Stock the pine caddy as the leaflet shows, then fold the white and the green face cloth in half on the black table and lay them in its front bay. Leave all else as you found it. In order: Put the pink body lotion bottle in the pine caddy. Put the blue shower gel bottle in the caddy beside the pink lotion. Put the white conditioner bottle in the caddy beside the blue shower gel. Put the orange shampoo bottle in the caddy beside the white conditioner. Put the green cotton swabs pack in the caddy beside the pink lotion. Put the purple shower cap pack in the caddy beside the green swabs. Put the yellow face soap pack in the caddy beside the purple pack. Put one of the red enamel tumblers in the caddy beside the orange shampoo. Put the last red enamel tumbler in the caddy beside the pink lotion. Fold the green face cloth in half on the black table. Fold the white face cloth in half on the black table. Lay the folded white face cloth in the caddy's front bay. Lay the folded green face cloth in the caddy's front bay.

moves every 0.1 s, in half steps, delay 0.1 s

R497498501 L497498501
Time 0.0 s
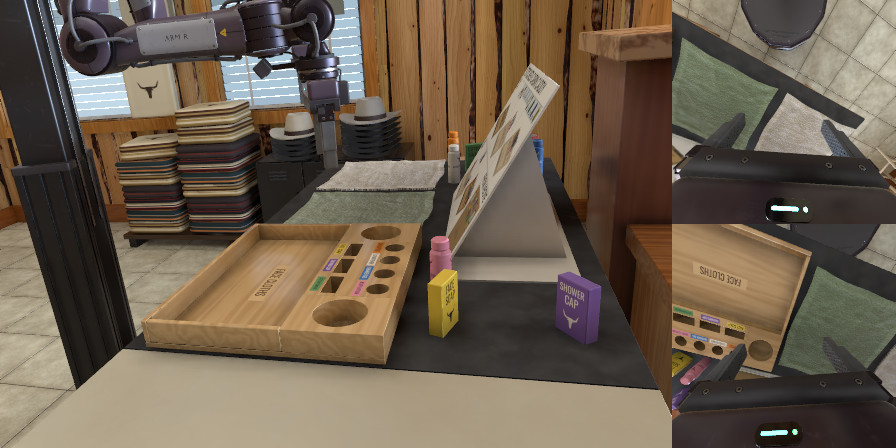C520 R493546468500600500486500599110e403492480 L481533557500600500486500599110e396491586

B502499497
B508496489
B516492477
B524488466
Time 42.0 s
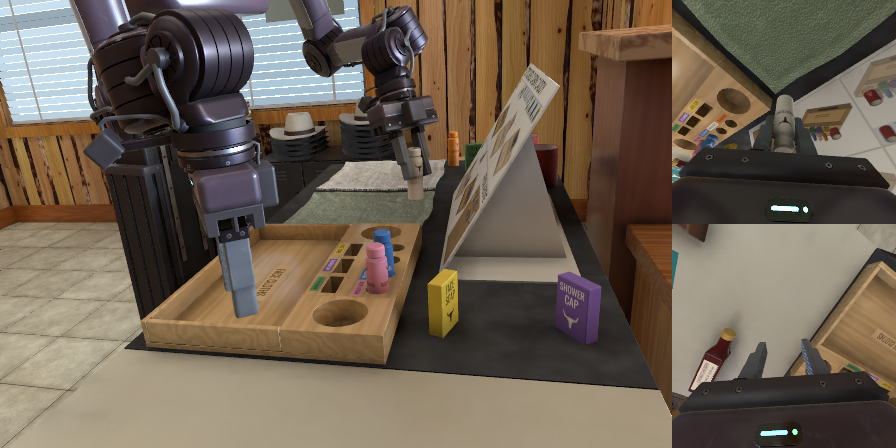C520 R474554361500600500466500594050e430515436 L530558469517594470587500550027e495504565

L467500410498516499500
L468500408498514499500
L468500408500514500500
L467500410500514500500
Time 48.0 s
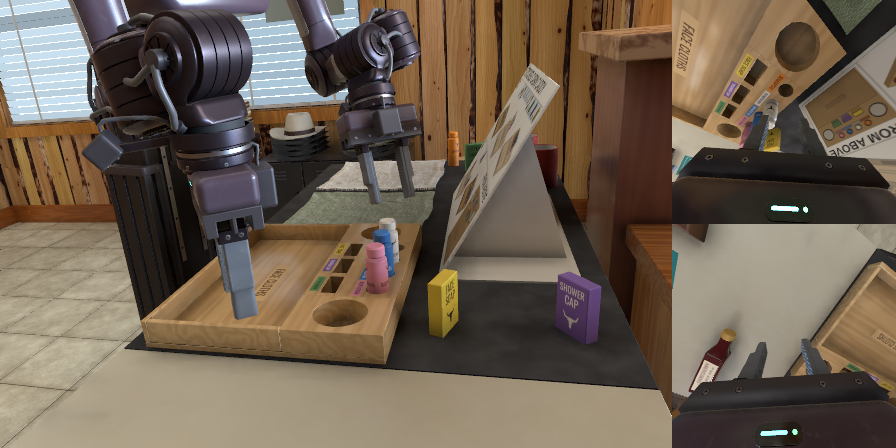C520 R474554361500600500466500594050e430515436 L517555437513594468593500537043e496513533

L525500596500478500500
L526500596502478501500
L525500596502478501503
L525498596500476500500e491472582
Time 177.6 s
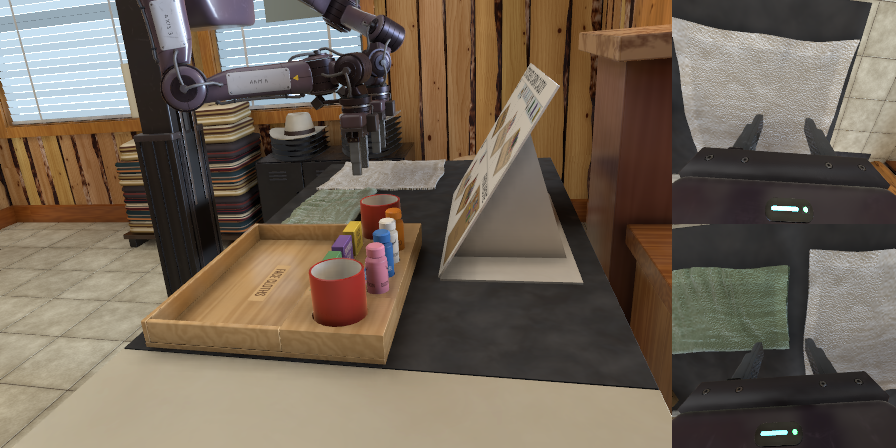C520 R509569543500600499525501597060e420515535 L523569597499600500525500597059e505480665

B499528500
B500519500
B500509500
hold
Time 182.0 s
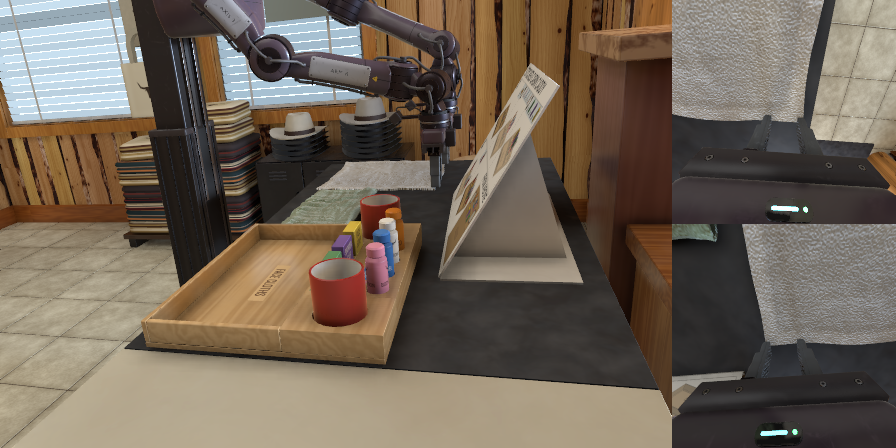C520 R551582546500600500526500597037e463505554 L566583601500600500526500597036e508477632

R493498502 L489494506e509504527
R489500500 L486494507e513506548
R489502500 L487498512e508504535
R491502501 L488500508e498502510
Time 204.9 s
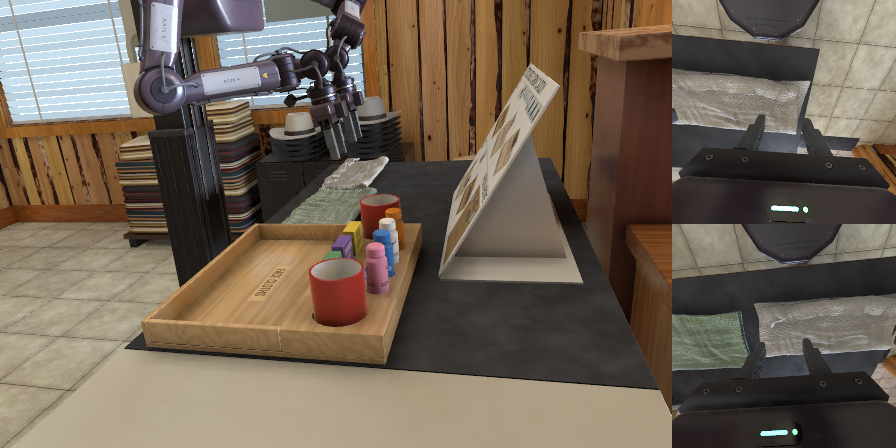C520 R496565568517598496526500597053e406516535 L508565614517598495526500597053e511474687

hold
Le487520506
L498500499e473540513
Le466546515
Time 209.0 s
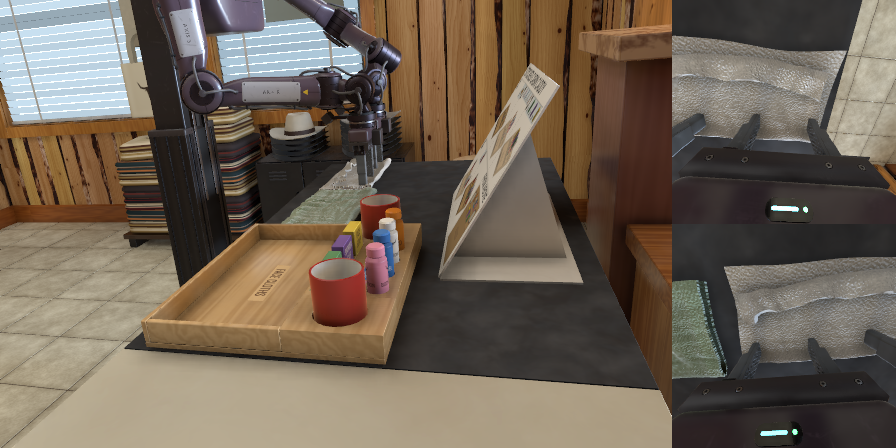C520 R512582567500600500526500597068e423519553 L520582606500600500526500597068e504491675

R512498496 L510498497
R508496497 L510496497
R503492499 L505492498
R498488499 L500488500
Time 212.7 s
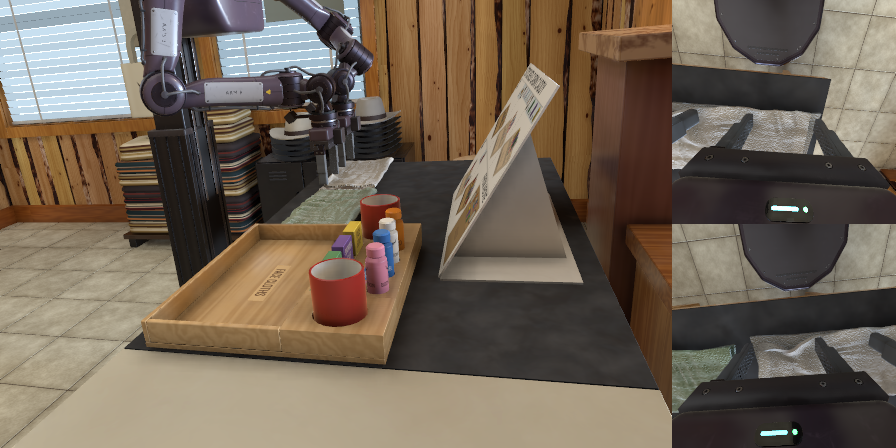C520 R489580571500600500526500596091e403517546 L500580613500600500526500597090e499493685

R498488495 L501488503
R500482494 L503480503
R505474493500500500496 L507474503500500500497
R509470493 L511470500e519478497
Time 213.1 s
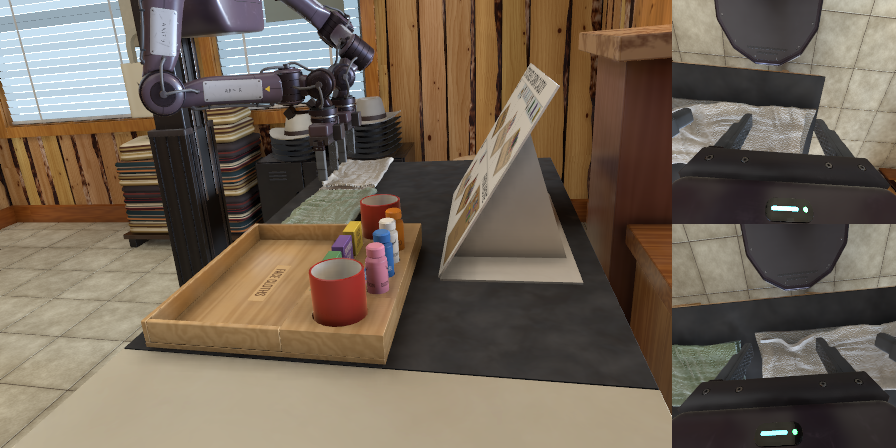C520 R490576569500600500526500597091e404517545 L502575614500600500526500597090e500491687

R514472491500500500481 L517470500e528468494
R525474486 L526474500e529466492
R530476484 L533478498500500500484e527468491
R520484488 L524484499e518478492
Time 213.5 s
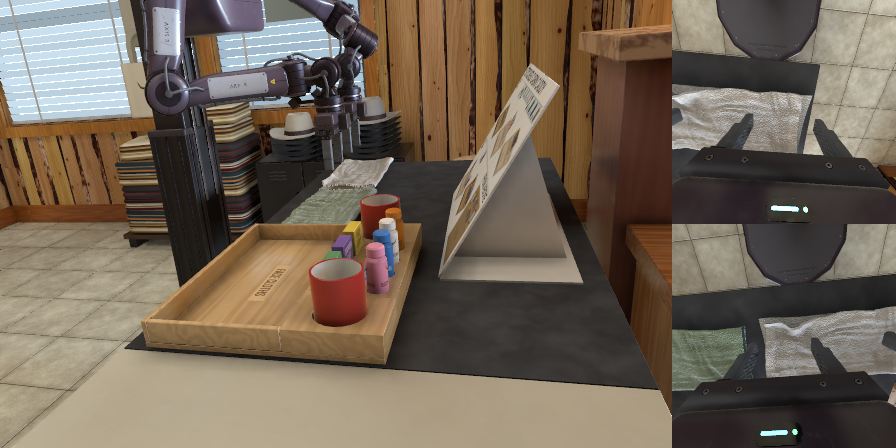C520 R495570566500600500526500597072e408518544 L507570614500600500526500597073e506484686

R505496498e503500510
R500498500500500500485e496500511 L498498499501500498484
R509492495 L509494499e509490493
R525486486501500498493 L529486498500500500492e519474490
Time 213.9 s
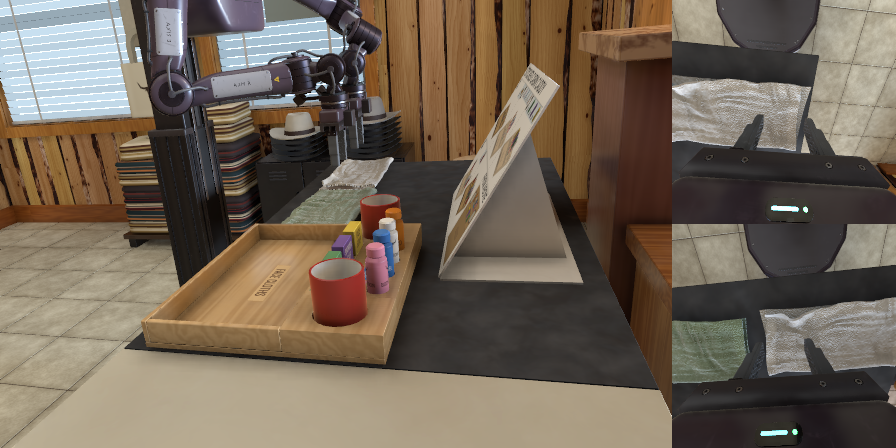C520 R497569566500600500526500597057e409518546 L509569614501600500526500597056e507482685

R530486484 L534484496e521470491
R521490489500500500500 L525488497e516478491
R510492495 L512494498e509488495
R501496498 L500496500
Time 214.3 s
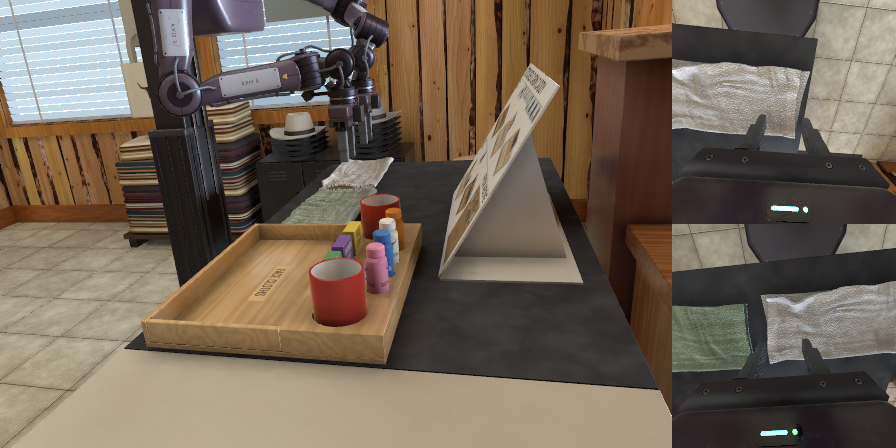C520 R502567563500600500526500597051e413519547 L515566613500600500526500597050e510477684

hold
hold
R505504498 L507506498
R515510495500500500497 L517512496
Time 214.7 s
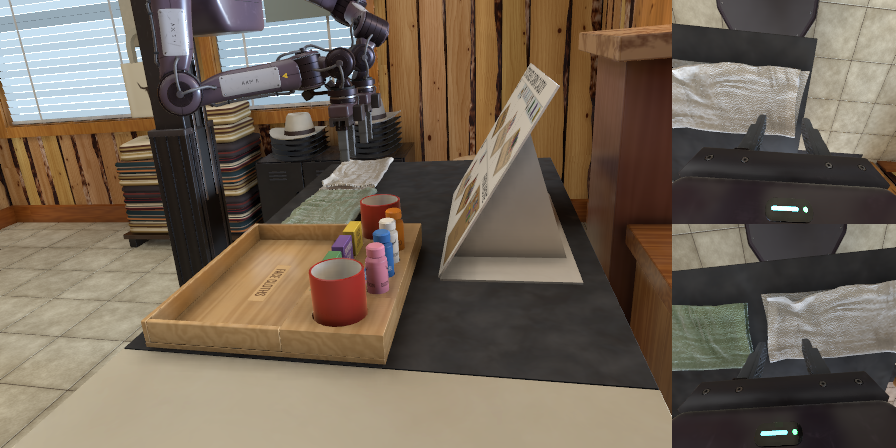C520 R502567563500600500526500597051e413519547 L515566613500600500526500597050e511477684

R525518491 L525518491
R533524487 L532524489500500500497
R534528485 L535528488
R535528488 L535528488
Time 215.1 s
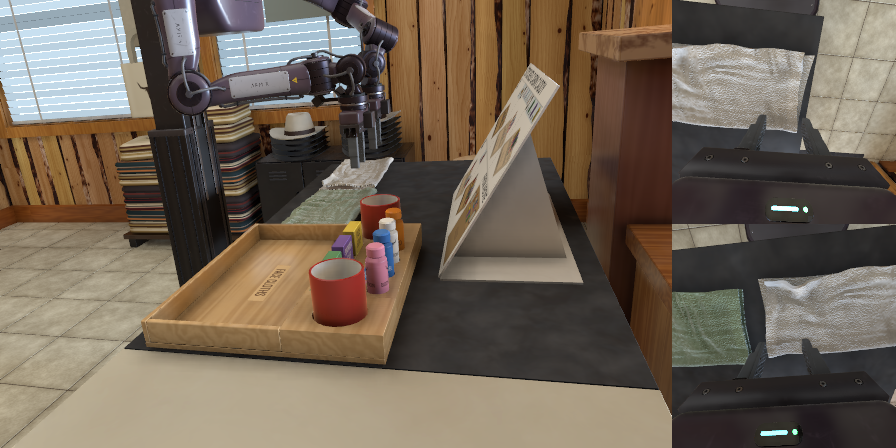C520 R508571561500600500526500597048e418519549 L522571611500600500526500597050e511478681

R530524488 L534524490
R525520491 L527522491
R516518491 L517518494
R508514497 L508514497
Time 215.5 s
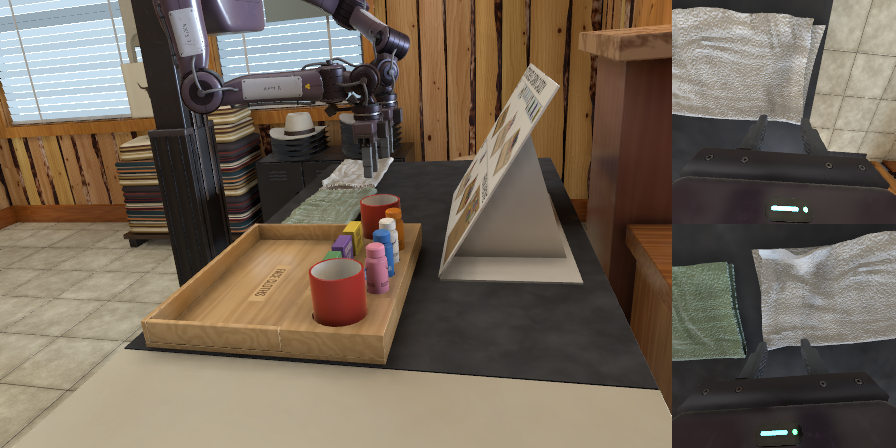C520 R515577558500600500526500597048e424519552 L529577609500600500526500597047e511480676

R503512499 L503512499
R500512500 L498512499
R498514499 L498512499
R498514499 L498514499
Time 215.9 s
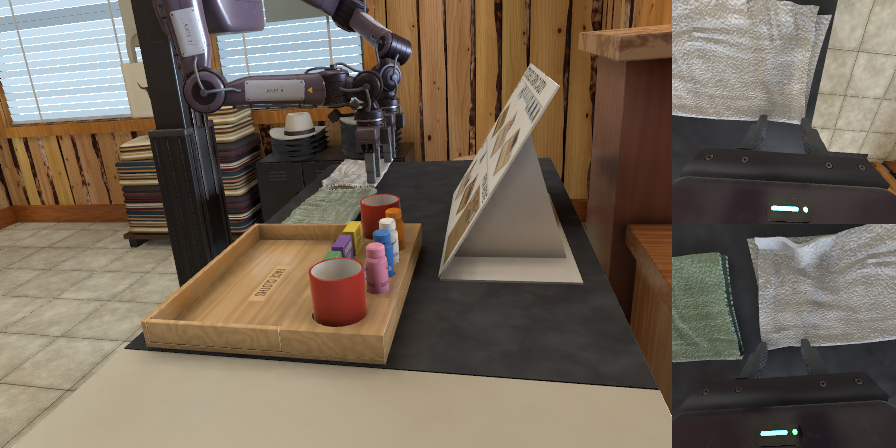C520 R516580558500600500526500597048e426519552 L530580609500600500526500597047e511481674

R498512499 L497512501500500500497
R498510499 L497512501500500500509
R498504499500500500497
R497502501500500500509 L495504502502500501490
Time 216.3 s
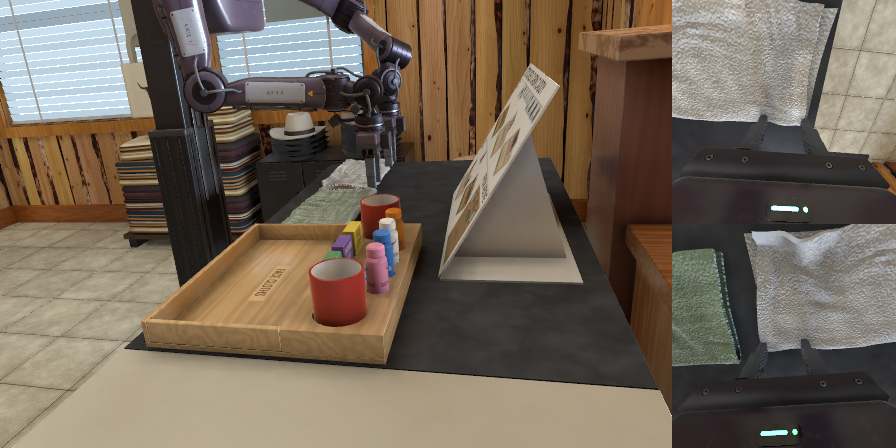C520 R516583558500600500526500597048e426519553 L530583609500600499526501597047e511482674

L495502502502500501509
hold
hold
hold
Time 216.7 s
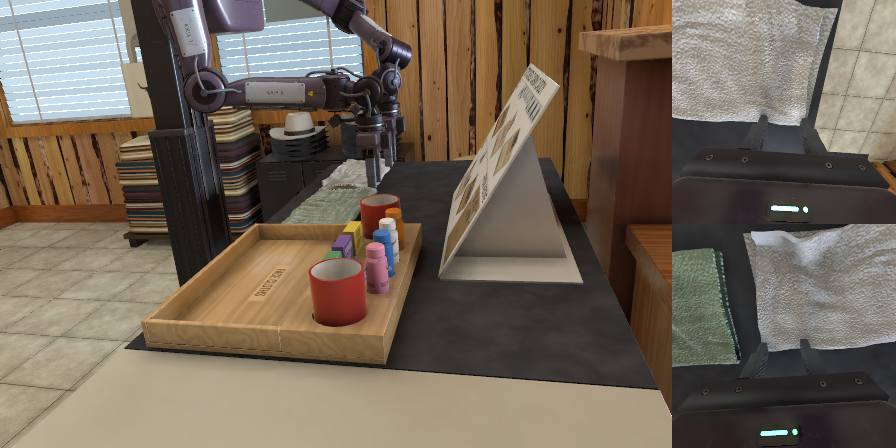C520 R516583558500600500526500597046e426519553 L530583609500600500526500597038e511482673

hold
hold
hold
R496502499 L494504504
R496502499500500500494 L492504503500500500495
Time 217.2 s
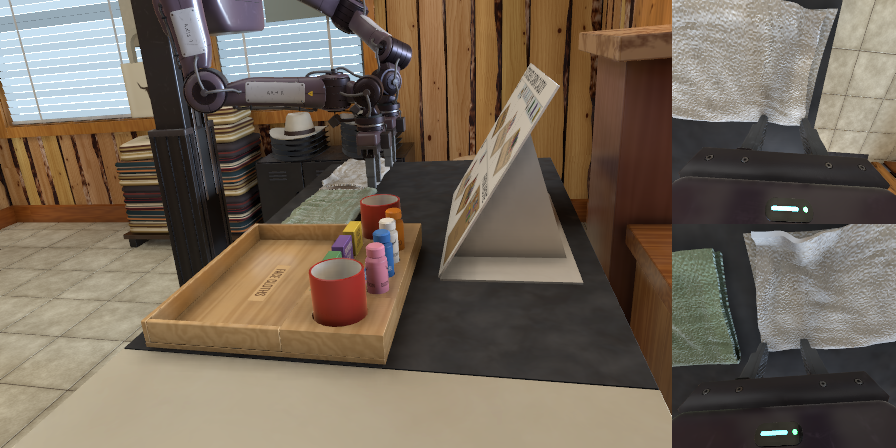C520 R516583558500600500526500597046e426519553 L530583609500600500526500597046e511482673

hold
R497502501
L493504502
hold
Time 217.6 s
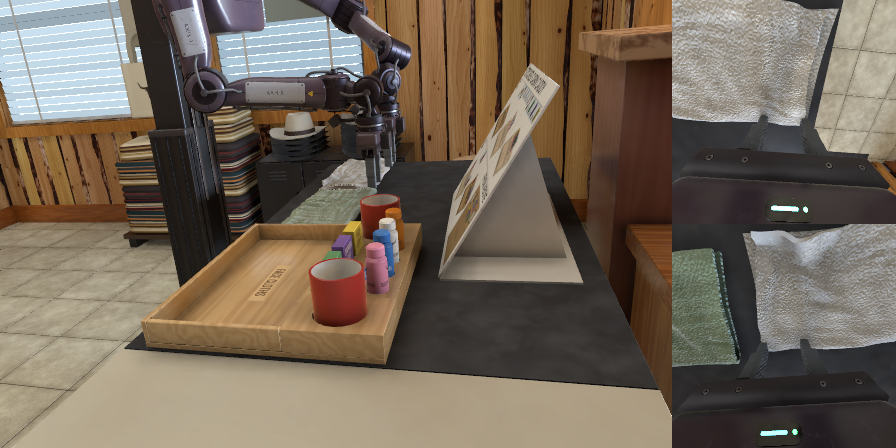C520 R516583558500600500526500597041e426519553 L530583608501600500525500597041e511482674

hold
R497502501500500500494 L495504502502500501494
L493504502
R499502504500500500495 L494504500499500502494
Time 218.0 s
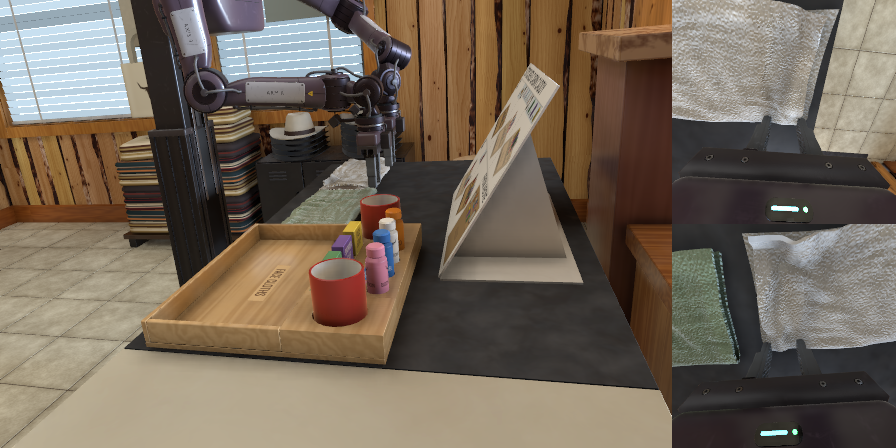C520 R516583558500600500526500597035e426519553 L530583608501600500525500597036e511482673

L493504497
R498502506500500500494 L493504497500500500494
hold
R498504506500500500495 L493504497502502501494
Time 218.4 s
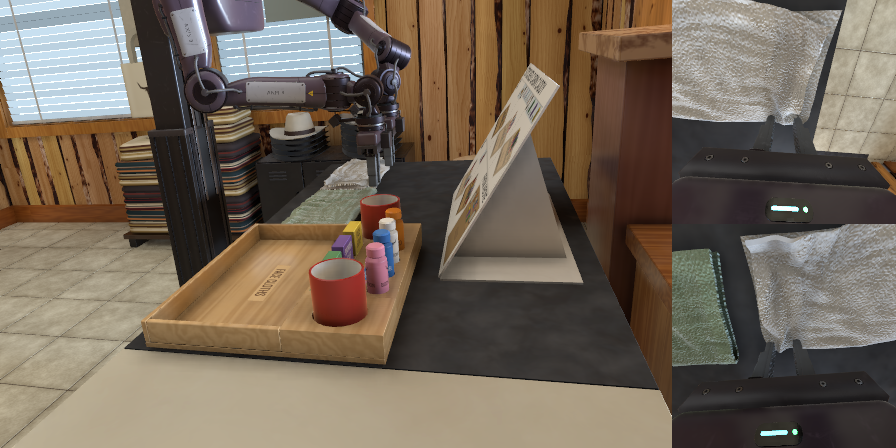C520 R516583559500600500526500597025e426519553 L530583608501600500525500597026e511482673

R500504506 L493504495
R498504506500500500494 L493504495499500502494
R497502507 L493504495
R498504506500500500495 L493506495499500502495
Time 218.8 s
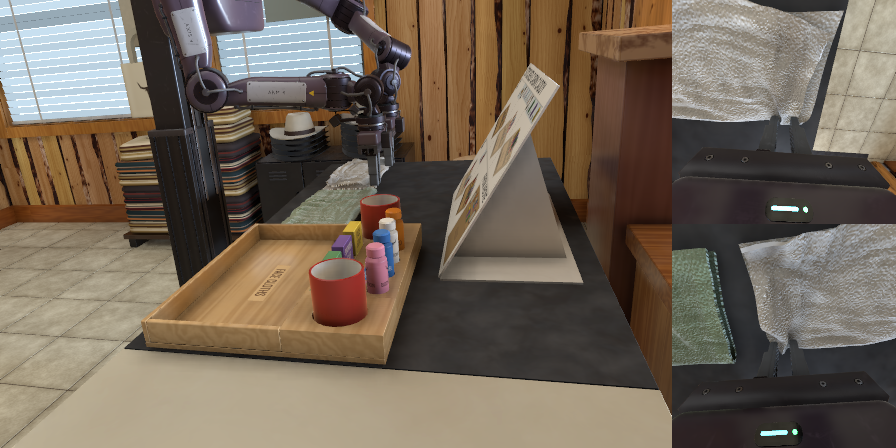C520 R517583560500600500526500597016e427519553 L530583607501600500526500597016e511482672

R498504506 L491504494
R497504507502500501493 L492504493500500500493
R497504507502500501494 L492506493500500500494
R497504507500500500495 L494504493
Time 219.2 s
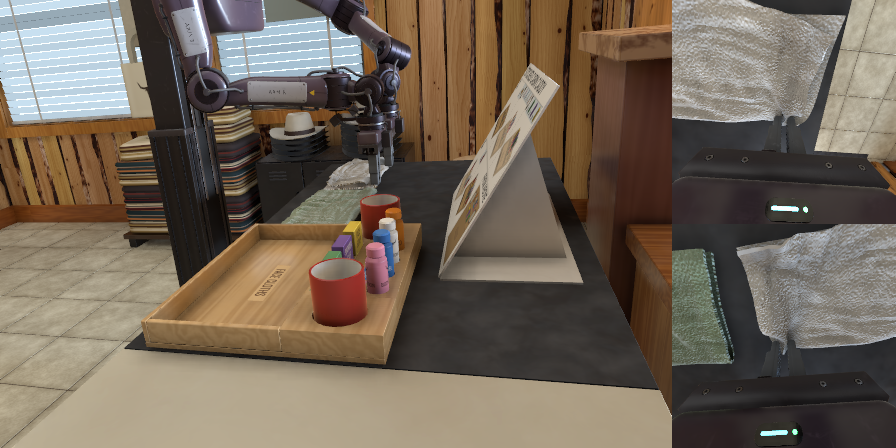C520 R517583561500600500526500597010e427519553 L529583606501600501525499597006e511483671

R499504508500500500495 L494504493
R499504508502500501495 L494504493
R497504507 L494504493
hold
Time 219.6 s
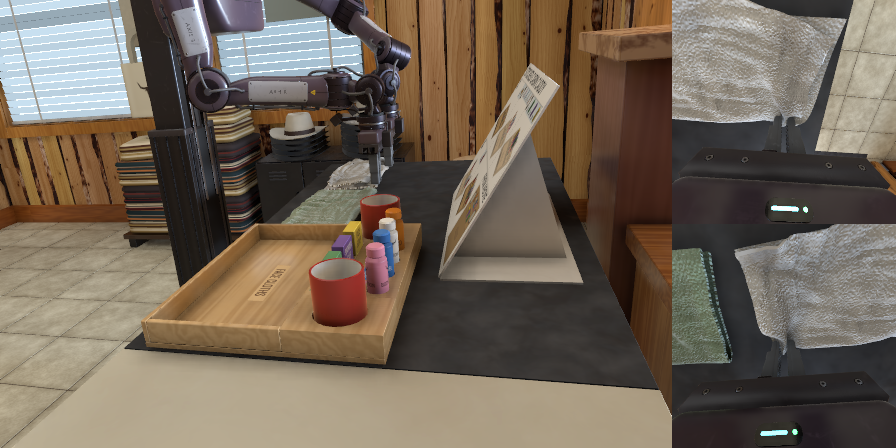C520 R517582561500600500526500597009e428519553 L529583606501600501525499597006e511483670

R494506504500500500500
hold
hold
hold
R494498504 L494498493
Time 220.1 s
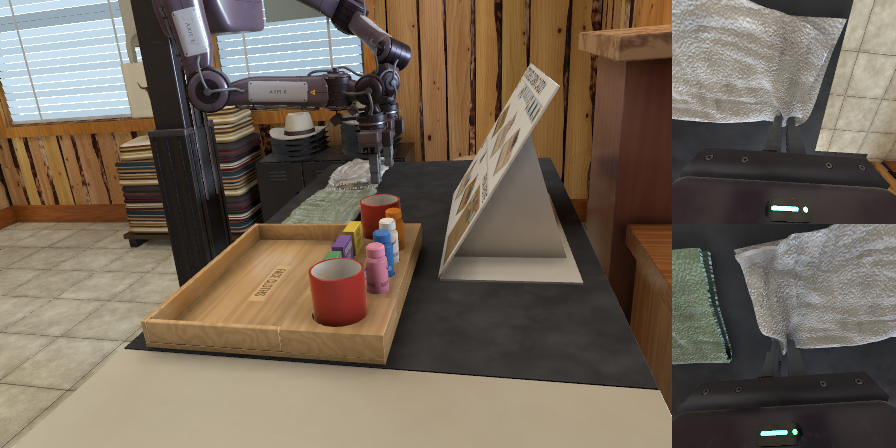C520 R517582561501600500526500597009e427519553 L529583606501600501525498597006e511483670

R491492505 L491490494
R491488505 L493484497
R490484503 L494480500e506488507
R488480502 L493478502498500499500
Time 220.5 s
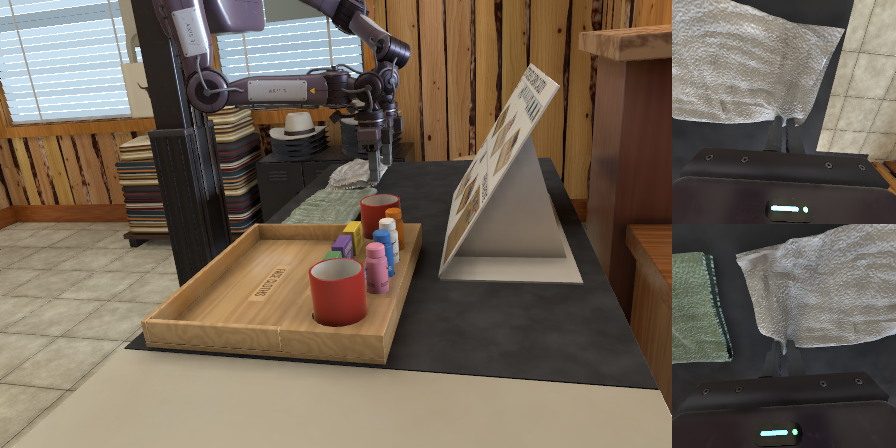C520 R517580562500600500526500597008e427519553 L528581605500600501526499597005e511482671

R487478501 L490476503
R483474504 L483474504
R481472505 L479472505
R479472505 L479470505
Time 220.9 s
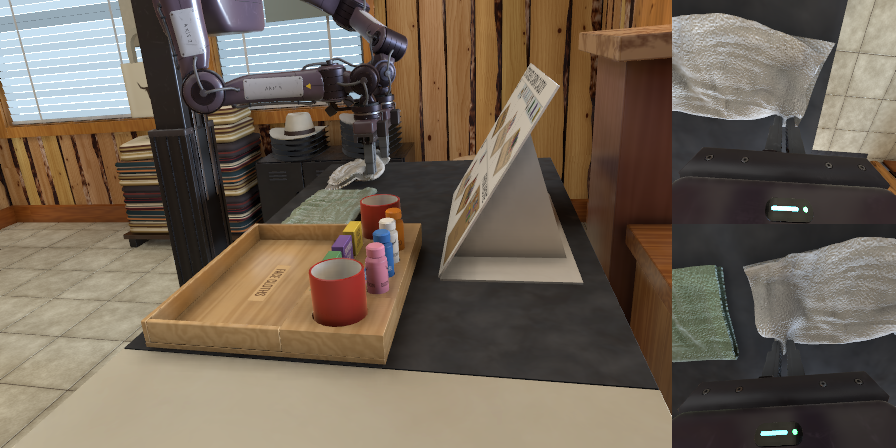C520 R514575563500600500526500597008e423519551 L525575606500600500526500597005e512480674

R476470506 L479470505
R478470506 L478472506
R479474505 L479474505
R483480504 L484478502e506486502
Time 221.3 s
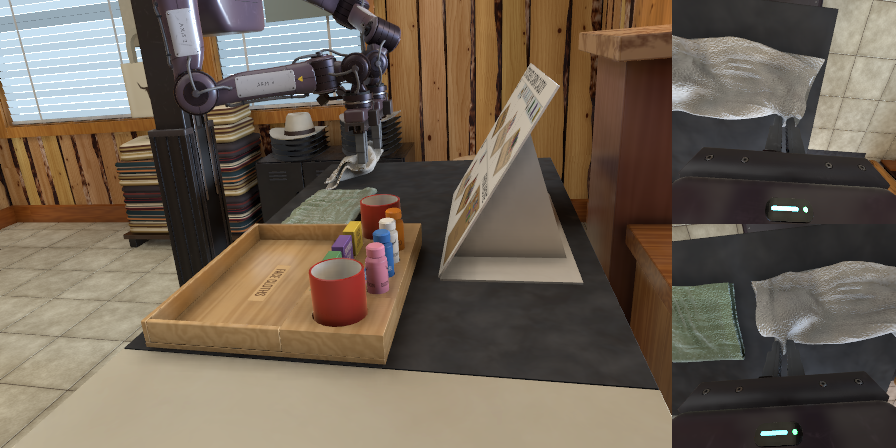C520 R509569564500600500526500597008e420519549 L521569607501600500526500597005e512478677

R488486502 L488484502e509484499
R494492500e497500507 Le504490500
hold
hold
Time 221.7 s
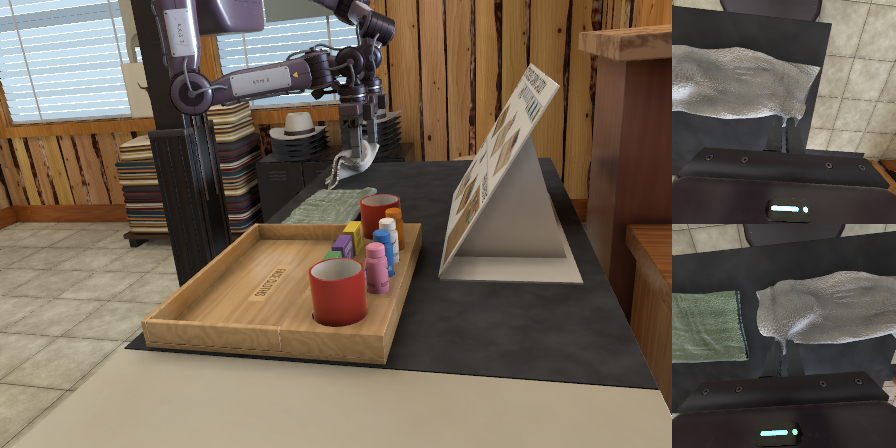C520 R507566564500600500526500597008e418519549 L519566608501600500526500597005e513476678

hold
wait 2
L497498501
R498490499e506492502 L497490501e501492498
R498476499e506478502 L498476499e501478498
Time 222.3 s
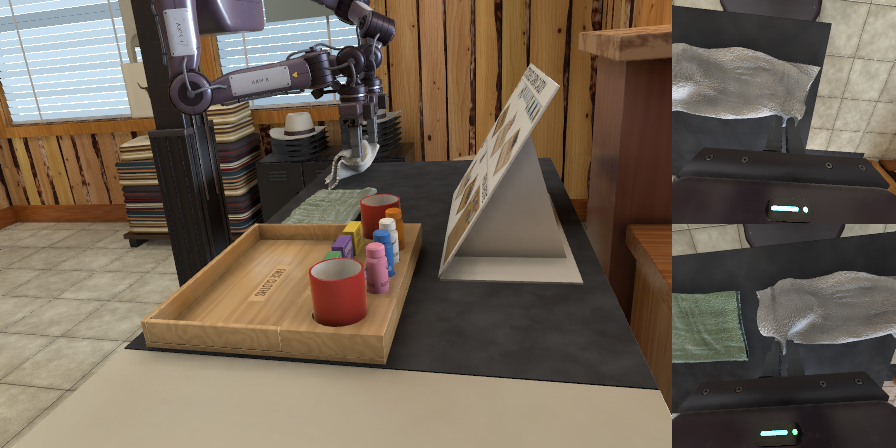C520 R507566564500600500526500597008e418518549 L519566608500600500526500597005e513475678

R498464499e506464502 L498462499e501464496
R497454501e506458502 L498452499e501456498
R497446501e506458502 L497446501e503454499
R498452499e506460502 L497452501e501458498
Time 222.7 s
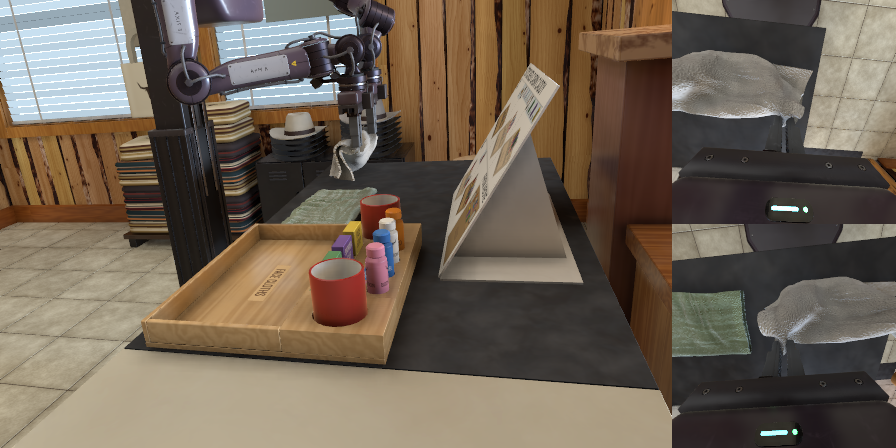C520 R507559564500600500526500597008e418512549 L519559608500600500526500597005e513469678

R498458499e506460502 L498456499e501460498
R498460499e506460502 L498460499e501460496
R498460499e504460501 L498462499e501460496
R498460499e504460501 L498460499e501462498
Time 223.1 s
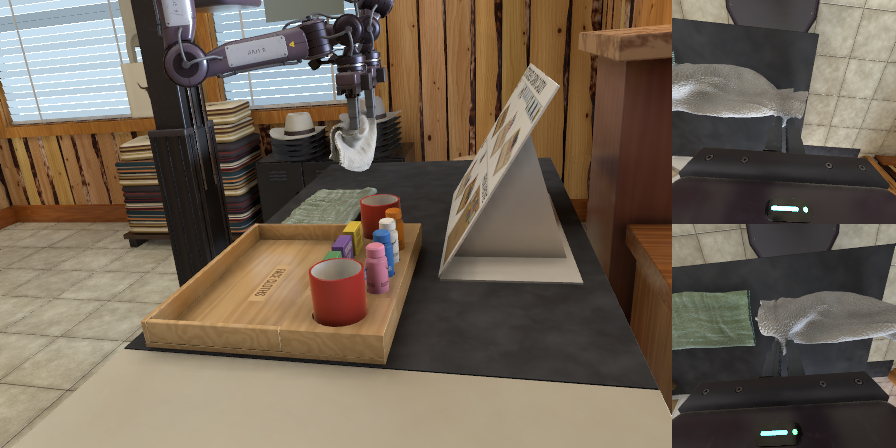C520 R507548564500600500526500597008e419503549 L519549608500600500526500597005e513459678

R497462501e505460504 L497460501e499462497
R497460501e505460504 L496460500e501460498
R497462501e503460503 L497462501e501462498
R498472499e503460503 L498472499e500466496
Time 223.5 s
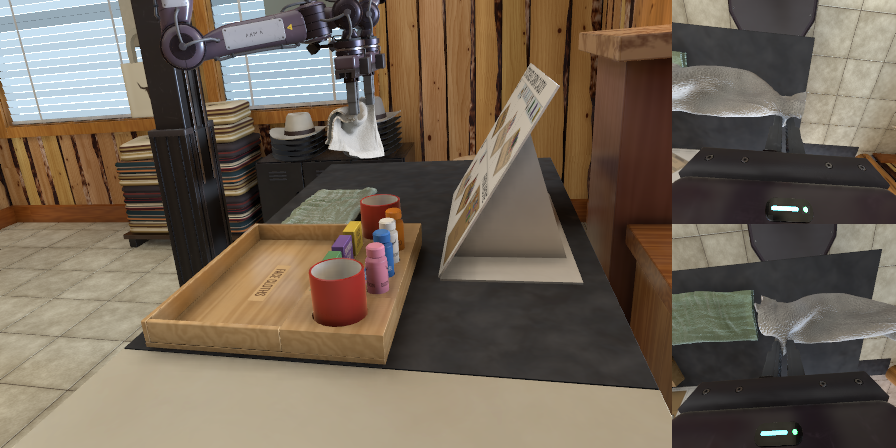C520 R507539564500600500526500597008e418492549 L519539608500600500526500597005e513448678

R498488499 L498488499
hold
hold
hold
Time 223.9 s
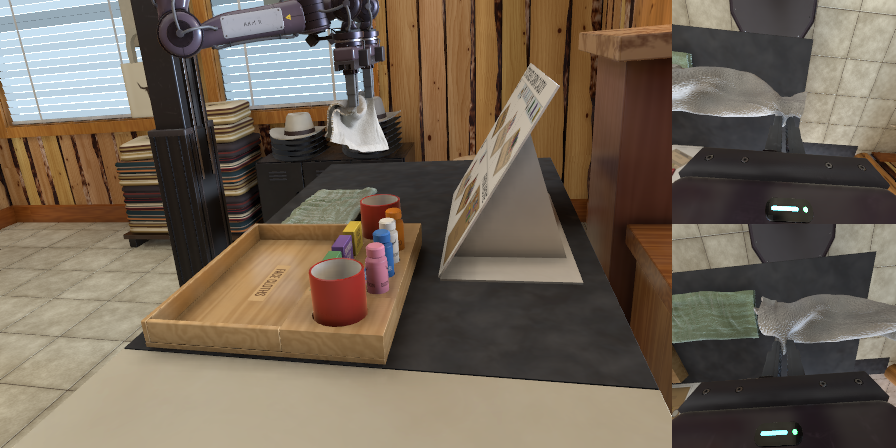C520 R507537564500600500526500597008e418489549 L519537608500600500526500597005e513446678

hold
hold
hold
hold
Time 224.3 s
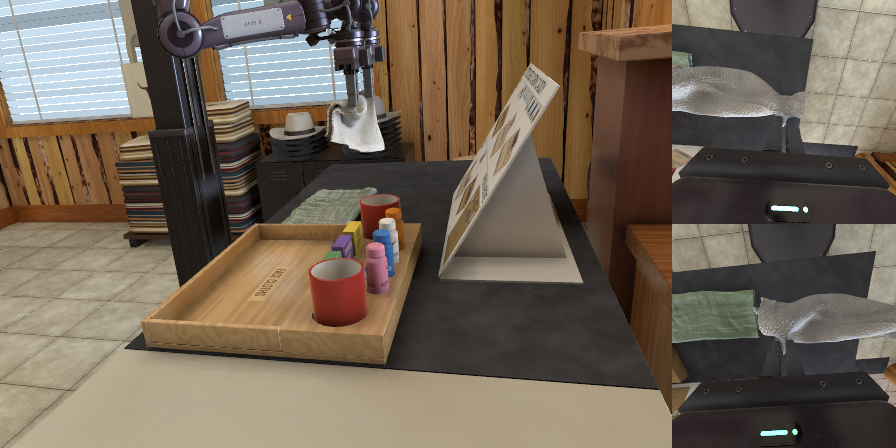C520 R508536564500600500526500597008e418489549 L519537608500600500526500597005e513446678

hold
hold
hold
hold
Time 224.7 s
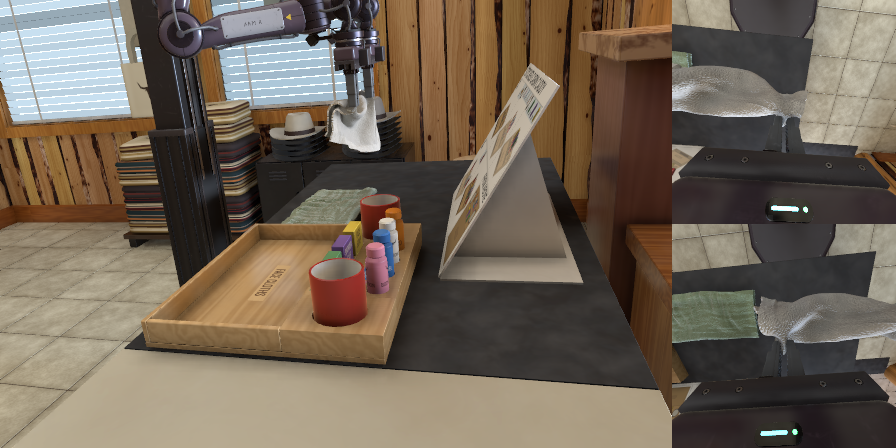C520 R507536564500600500526500597008e418489549 L519537608500600500526500597005e513446678

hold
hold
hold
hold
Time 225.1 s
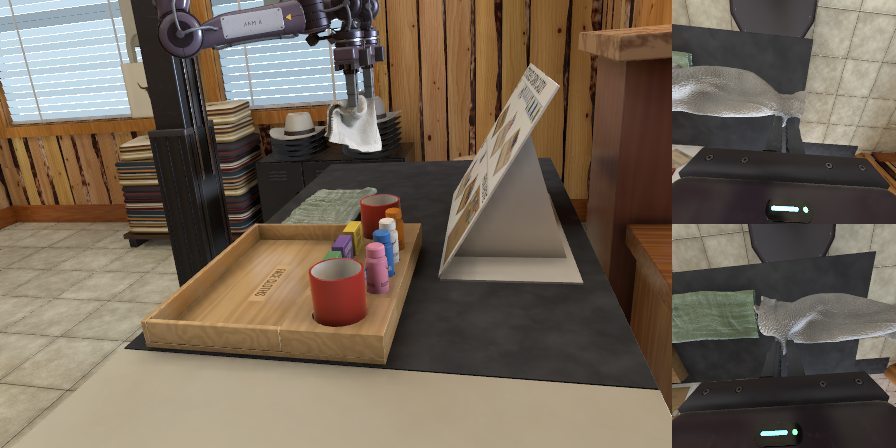C520 R507536564500600500526500597008e418489549 L519537608500600500526500597005e513446678

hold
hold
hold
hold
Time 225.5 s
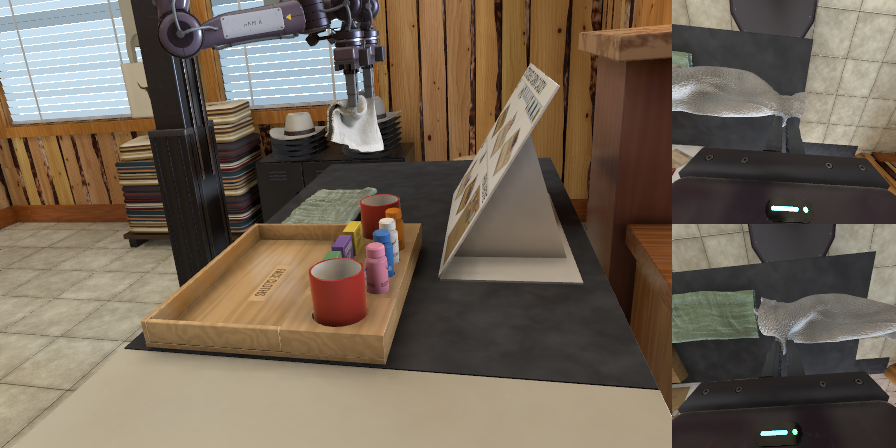C520 R507536564500600500526500597008e418489549 L519537608500600500526500597005e513446678

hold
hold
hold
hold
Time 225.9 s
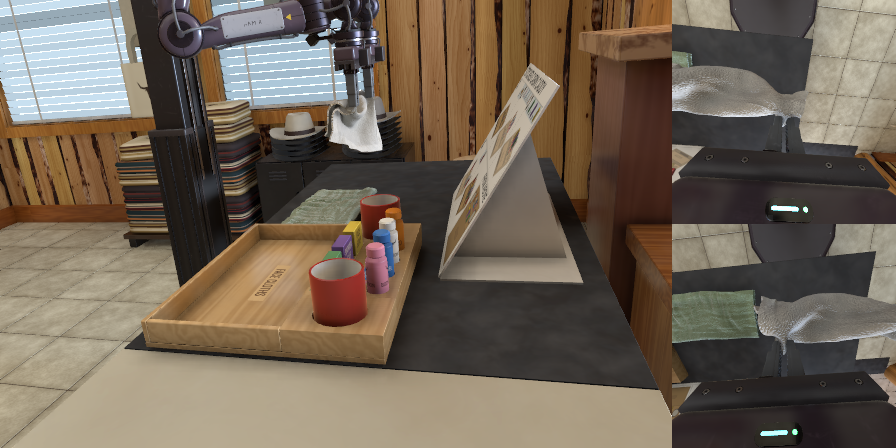C520 R507536564500600500526500597008e418489549 L519537608500600500526500597005e513446678

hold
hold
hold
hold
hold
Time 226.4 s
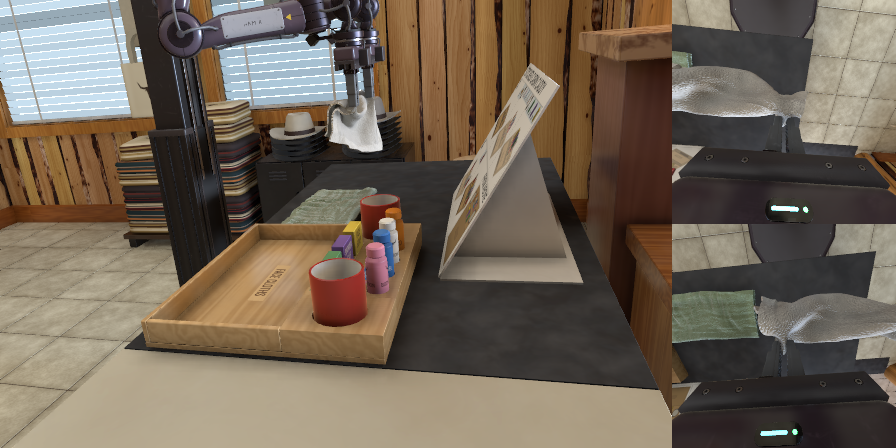C520 R507536564500600500526500597008e418489549 L519537608500600500526500597005e513446678

B500499500
B500494500
B500488500
B500482500
B500476500
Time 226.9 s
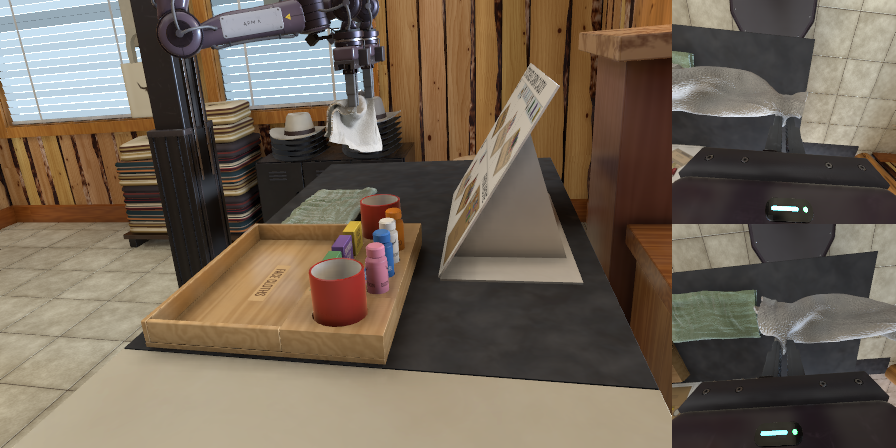C520 R507536563500600500526500597008e418489546 L519537606500600500526500597005e512446675

B500470500
B500465500
B500461500
B500456500
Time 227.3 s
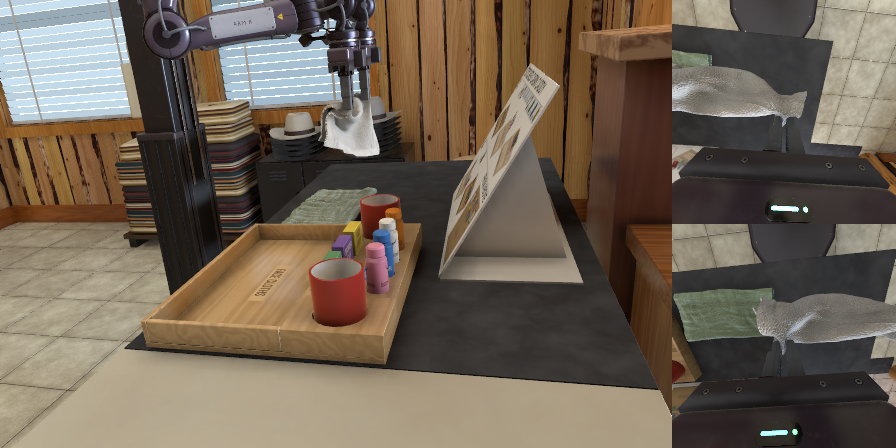C520 R504536550500600500526500597008e414489534 L515537593500600500526500597005e509446663

B500452500
B499447500
B499444499
B500441499
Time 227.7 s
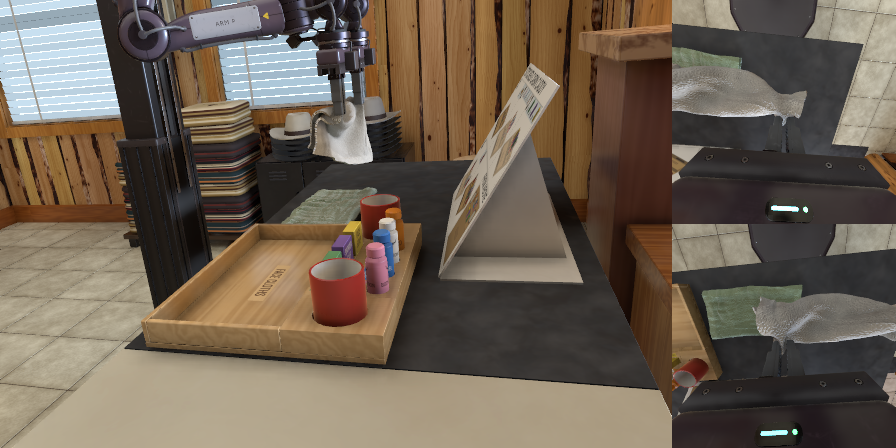C520 R498536530500600500526500597008e409489514 L510537573500600500526500597005e504446642

B500439500
B500436500
B500435500
B500434500
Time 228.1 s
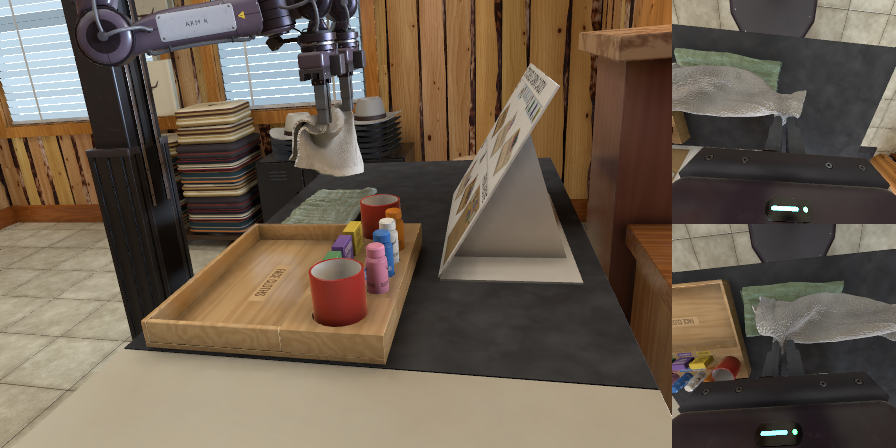C520 R491536503500600500526500597008e402489487 L503537546500600500526500597005e497446616

B500433500
B500434499
B500435499
B500436500
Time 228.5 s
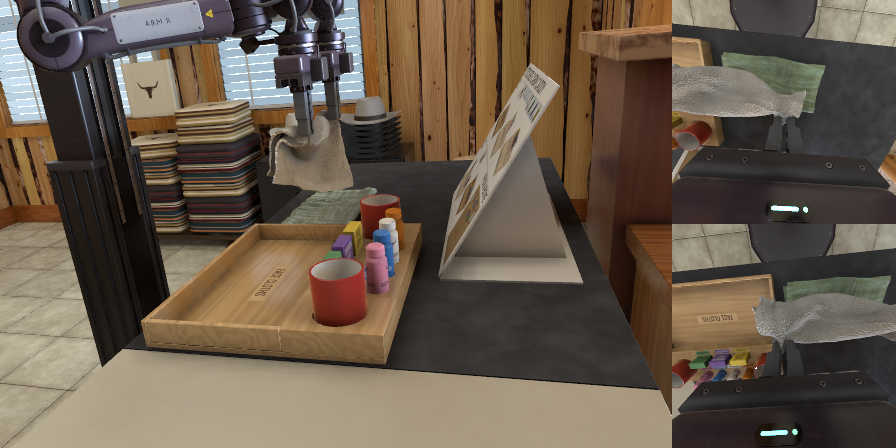C520 R484536474500600500526500597008e395489458 L496536517500600500526500597005e489446587

B500437500
B499439500
B499442500
B500446500
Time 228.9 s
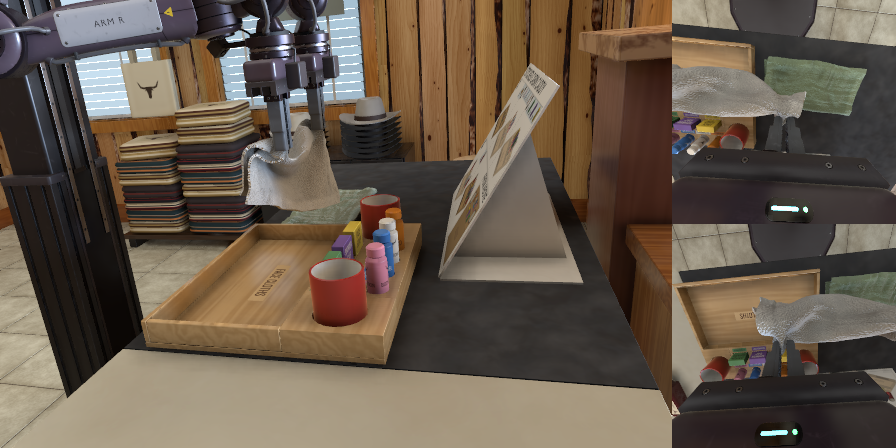C520 R477536447500600500526500597008e387489431 L488537490500600500526500597005e482446560

B500450500
B500454500
B500459500
B500464500
